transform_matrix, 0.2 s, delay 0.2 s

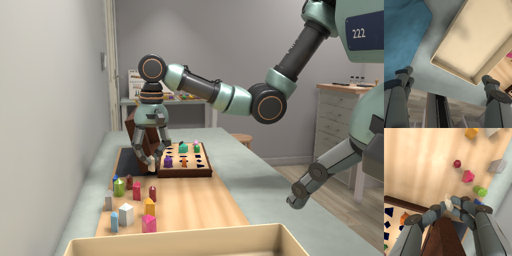R 536 -292 94, 3 1 -100, 96 29 3, 4, tips 0 -10 145, 12 12 147, -12 11 146. L 363 282 189, 0 -26 -97, 50 -84 23, 126, tips 0 75 145, 12 -74 147, -12 -74 147. Base. Camera 566 505 348, -17 -96 -21, -99 17 0
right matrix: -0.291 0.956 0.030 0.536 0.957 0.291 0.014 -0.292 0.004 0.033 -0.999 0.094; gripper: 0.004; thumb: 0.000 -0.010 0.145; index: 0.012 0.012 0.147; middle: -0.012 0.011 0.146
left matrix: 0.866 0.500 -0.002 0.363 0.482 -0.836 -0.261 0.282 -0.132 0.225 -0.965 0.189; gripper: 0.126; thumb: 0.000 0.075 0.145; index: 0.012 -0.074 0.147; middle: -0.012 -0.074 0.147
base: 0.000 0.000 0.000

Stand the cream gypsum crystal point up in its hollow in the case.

right matrix: -0.490 0.862 0.129 0.509 0.872 0.488 0.049 -0.336 -0.021 0.136 -0.990 0.117; gripper: 0.000; thumb: 0.000 0.001 0.141; index: 0.012 0.003 0.143; middle: -0.012 0.005 0.143
left matrix: 0.866 0.500 -0.002 0.363 0.483 -0.837 -0.259 0.282 -0.131 0.224 -0.966 0.189
